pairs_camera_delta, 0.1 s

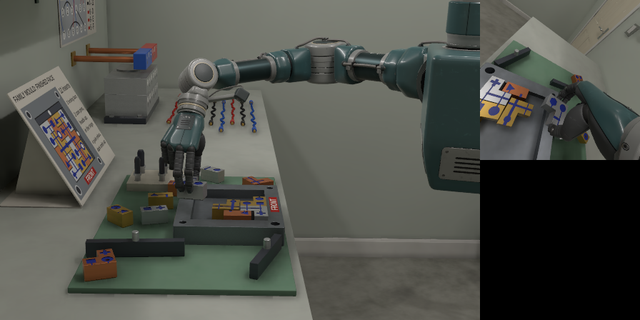R -102 43 1305, -1 96 29, -23 28 -93, 50, tips 16 13 124, 24 78 125, 6 78 125, -10 43 56, -22 41 51. Base. Camera 1382, 2 -96 -29

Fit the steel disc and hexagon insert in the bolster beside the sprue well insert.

position x=+23 y=+11 z=-16 rotation rx=+0.3 ry=-10.4 rz=-3.4 grip=-15 thumb thumb_x=+2 thumb_y=+30 thumb_z=-7 index index_x=-1 index_y=-15 index_z=-3 middle middle_x=+0 middle_y=-15 middle_z=-4 ring ring_x=+0 ring_y=-1 ring_z=+1 little little_x=+0 little_y=+0 little_z=+0 | base forward=+0 left=+0 turn_left=+0.0
